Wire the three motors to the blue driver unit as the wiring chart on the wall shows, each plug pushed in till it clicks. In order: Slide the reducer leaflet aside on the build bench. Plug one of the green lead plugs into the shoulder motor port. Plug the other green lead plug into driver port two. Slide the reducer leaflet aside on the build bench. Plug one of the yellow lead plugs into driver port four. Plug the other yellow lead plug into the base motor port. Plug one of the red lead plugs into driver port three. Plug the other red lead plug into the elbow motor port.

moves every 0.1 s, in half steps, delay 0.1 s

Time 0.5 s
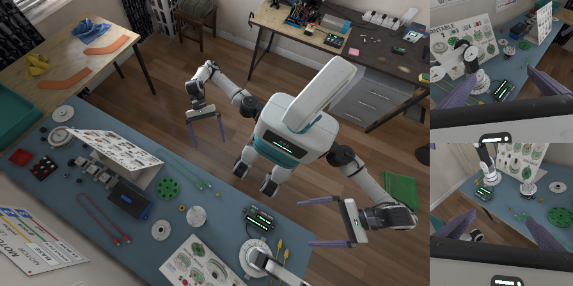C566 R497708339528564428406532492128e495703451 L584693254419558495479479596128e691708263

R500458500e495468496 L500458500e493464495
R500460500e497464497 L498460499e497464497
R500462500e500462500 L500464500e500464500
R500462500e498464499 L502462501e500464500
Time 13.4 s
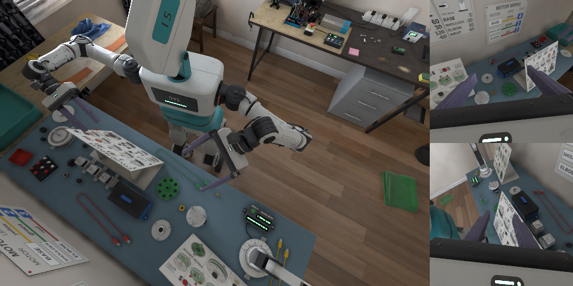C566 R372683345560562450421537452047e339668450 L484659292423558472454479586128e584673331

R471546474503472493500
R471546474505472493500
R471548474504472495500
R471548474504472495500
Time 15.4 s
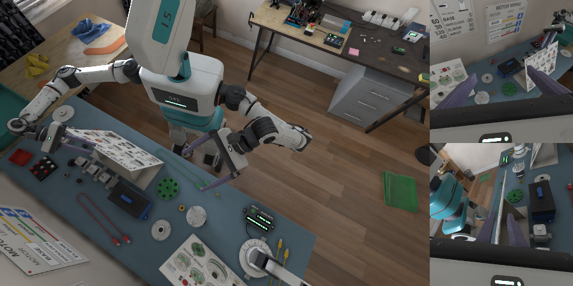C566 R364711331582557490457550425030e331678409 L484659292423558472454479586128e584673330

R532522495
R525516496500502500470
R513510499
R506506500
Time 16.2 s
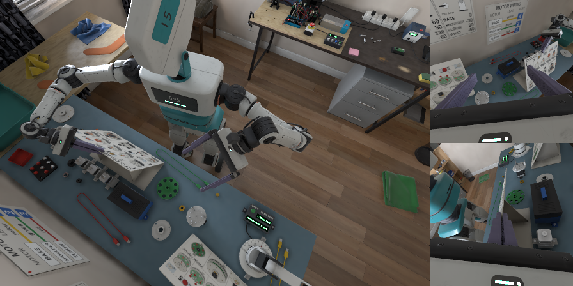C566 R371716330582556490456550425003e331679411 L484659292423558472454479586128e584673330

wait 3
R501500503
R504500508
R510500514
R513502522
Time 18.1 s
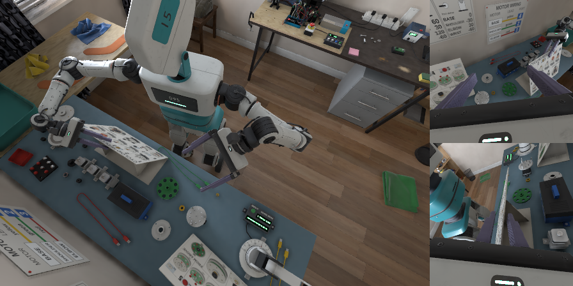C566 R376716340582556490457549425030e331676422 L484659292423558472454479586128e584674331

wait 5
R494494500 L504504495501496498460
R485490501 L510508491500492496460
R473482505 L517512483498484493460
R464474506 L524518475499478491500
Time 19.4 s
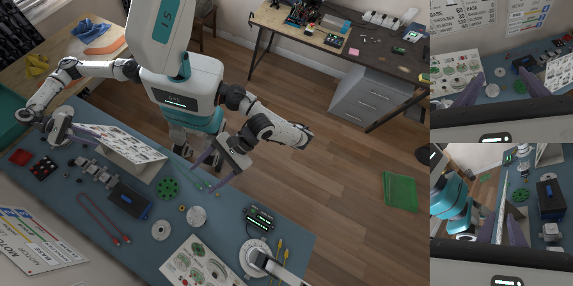C566 R366707341582557489456549425030e331675421 L491665284438564455433486573088e586672332

R544474484500498511500e499490487 L539526463499466487500
R568484478501498513500e497490480 L539528465499468485465
R582494475501498515500 L537530469500468487500
R587500473499498515500 L538536473503466491500
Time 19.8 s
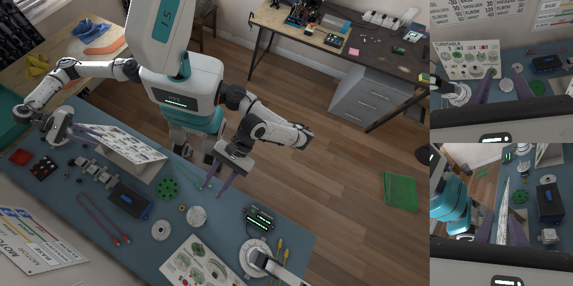C566 R375701338577563491453546424036e331674417 L500671276458569441416494554048e585671331

R591500474499498515500 L537542482509468493500
R591502474501498515500 L534550489512468496500
R590504471499498515500 L533556493515468499500
R590504471499500515500e510490433 L531560497517470500500
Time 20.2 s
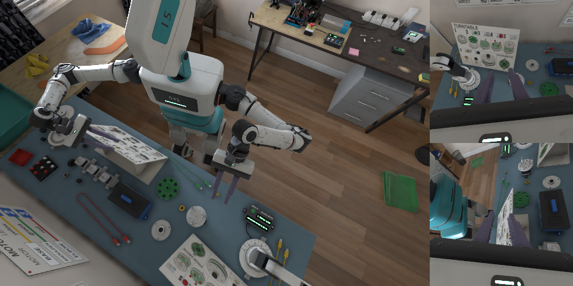C566 R394701332569572493449540424036e331674407 L508680272477574437405497531036e583672329

R591502474500500513500e515486426 L531560497519470501500
R591502474500498513500e524484417 L532558499519468501500
R590502471501498515500 L530558499517468500500
R590502471501498515500 L530558499516468502500
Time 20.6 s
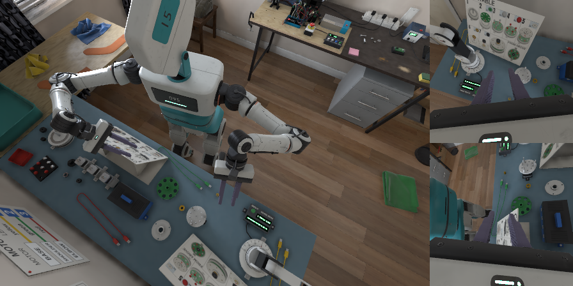C566 R414702326560579493446535423036e334671390 L515693271491583445400494507036e583674329

R591502474499498515500 L530558499516470502500
R589502473499498515500 L530558500517470500500
R590502471499500515500 L530558500519468501500
R589502473499500515500 L530558500518468503500
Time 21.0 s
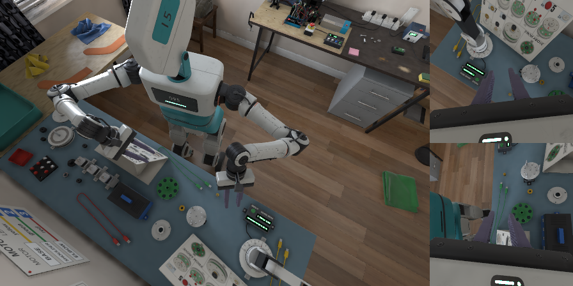C566 R434703320550586495444528422036e345666370 L521706271502589455402494483036e582677328

R591500474499498515500 L530558500516470502500
R589502473501498513500e589464433 L527556502517470500500
R582508475501498513500 L525550501515472499500
R575518477499498515500 L521542501513476500500
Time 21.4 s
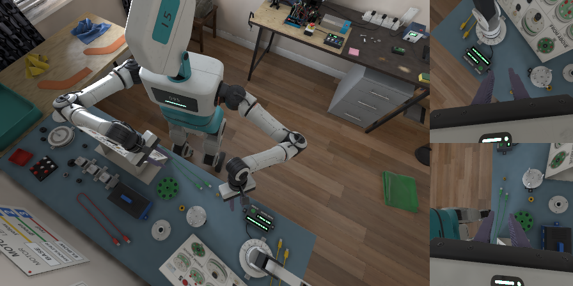C566 R454703313540592497442522422036e363659352 L528718271510594469409497459036e581680327

R560536482499498515500 L515530501508484501500
R546554485500498513500 L510520502506490500500
R531572490500500513500
R522588493499500515500
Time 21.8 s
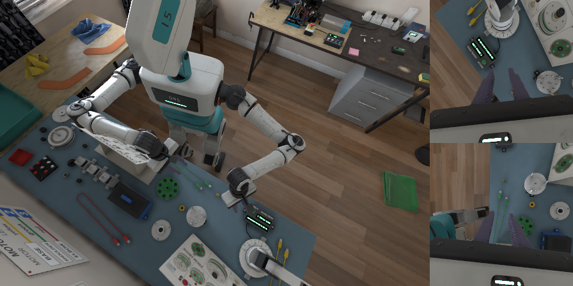C566 R467711309529596498441516421036e381656343 L531726271514597478415500447036e581682327

R517594494499498515500
R518594492501498513500
R519594494501498515500
R519596494501498515500
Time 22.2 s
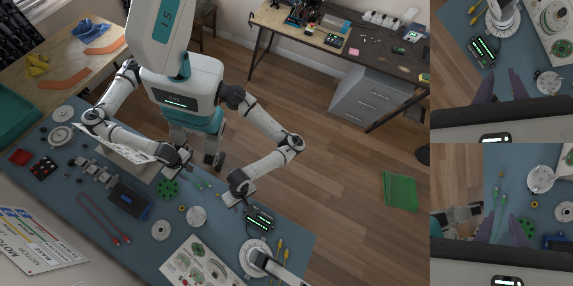C566 R472731308518598499440510421036e391663339 L531726271514597478415500447036e580682327

R519594494499498515500
R519592494499498515500
R517584494500498513500
R515570495500498511500
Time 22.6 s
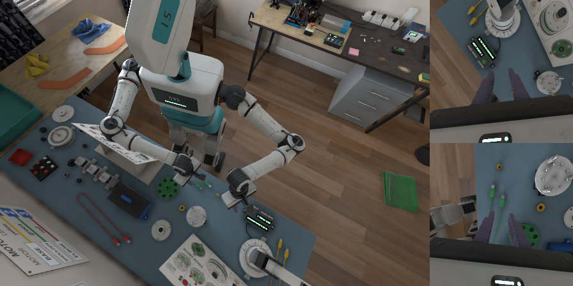C566 R476752306507600500441504420036e404672337 L531726271514597478415500447036e580682327

R510548497499498508500
R505530498
R503514499499500502500
R500504500
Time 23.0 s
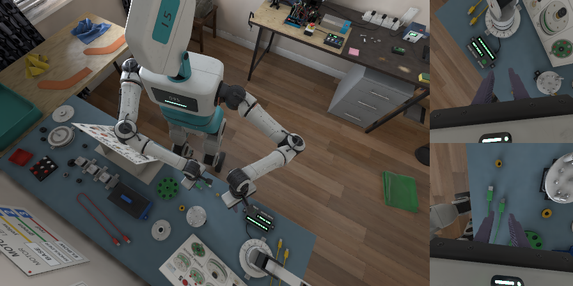C566 R478763305500600500442500419036e413678337 L531726271514597478415500447036e580682327

hold
hold
hold
R503508499499502497500
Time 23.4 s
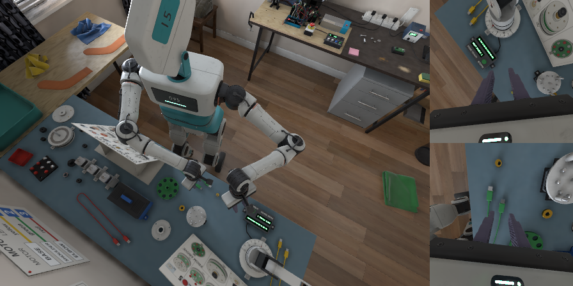C566 R478764305500600500442500419036e413678337 L531726271514597478415500447036e580682327

R503518499
R503532499499502497500
R504540500497502497500
R504542500
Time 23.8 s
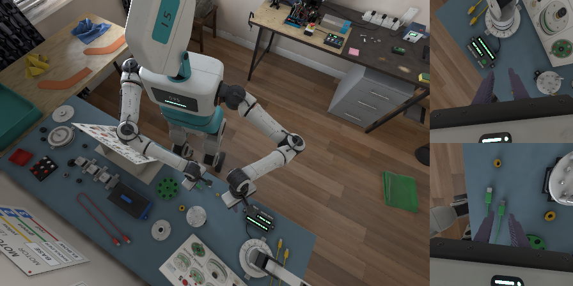C566 R479769305502600499440501420036e413680337 L531726271514597478415500447036e580682327

R503536499498500499500
R500528500
R500518500
R500510500
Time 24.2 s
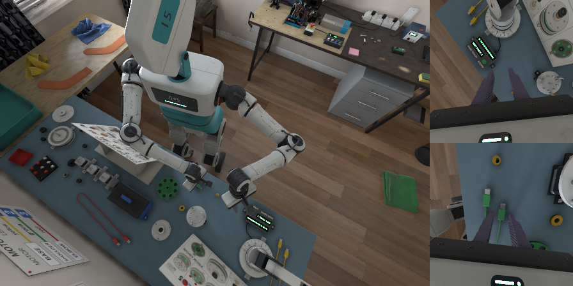C566 R479776305502600498440500420036e414685338 L531726271514597478415500447036e581682327

hold
hold
R500498500500500500464
hold
R500500500
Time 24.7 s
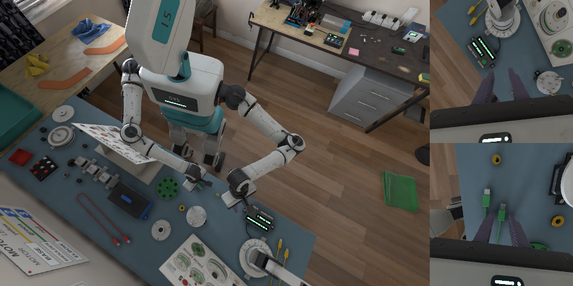C566 R479777305502600498440500420036e414685338 L531726271514597478415500447036e580682327

hold
hold
hold
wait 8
R498494499
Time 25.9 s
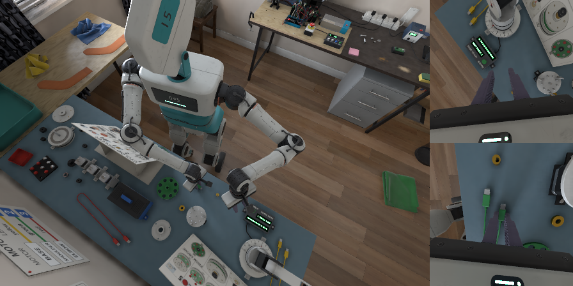C566 R479777305502600498440500420015e414685338 L531726271514597478415500447036e580682327

R496488499
R491476497500504500500
R485466494500510500500 L499502502
R479458492500518500500 L493508506501498503500
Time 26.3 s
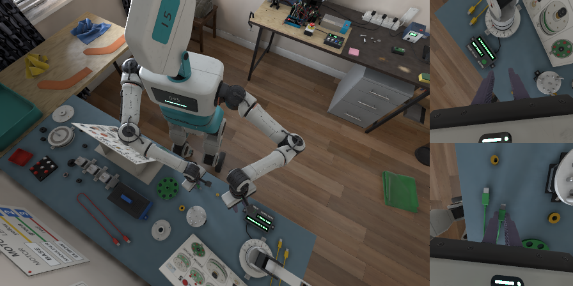C566 R478773304502600498438500421015e413684338 L531726271514597478415500447036e580682327

R478456492500524500500 L484514513503496503500
R472458490500528500500 L471526527506492502500
R469462491502530501500e470484500 L457540542505488504500
R466466489502532501500 L448550549507486505500
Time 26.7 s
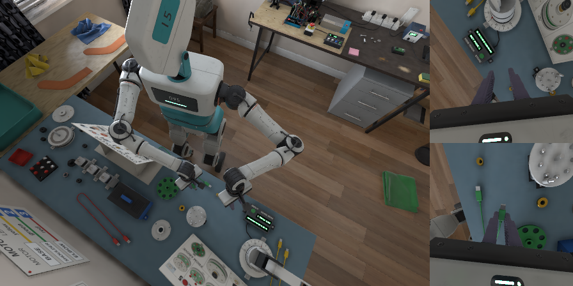C566 R472764302502600497425500434015e407678337 L526730275513597481418500443036e580683326

R464468489500532500500 L441556555510484508500
R463470486500534500500 L439558556510484508500e480524486
R459472485502534501500 L438556558510484508500
R457474484502532501500 L439556556508484507500
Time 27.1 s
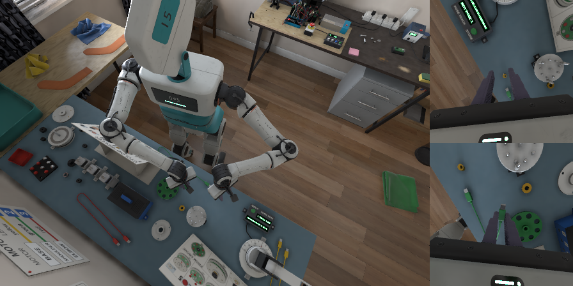C566 R464757300501600497410500455015e400674337 L514742287510599489425500433036e576689324

R453474483500532500500 L439558556507484509500
R451478482500532500500 L438556558509484510500
R448480480500532500500 L439556556509484510500
R444484477500532500500 L443552549507486509500
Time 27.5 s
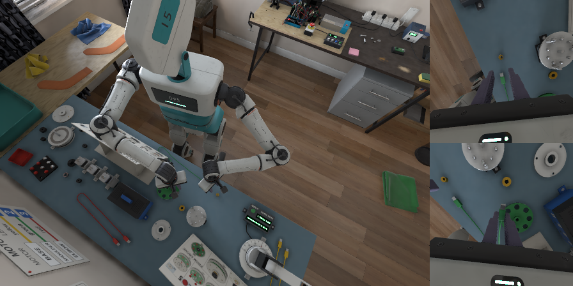C566 R454751296501600497402500479015e392671338 L500755300505600496434500425036e570697322

R444488477500532500500 L452542542505488508500
R448490480500530500500 L465530532504490506500
R455492483499524502500 L480520520
R466496487499516502500 L490508509
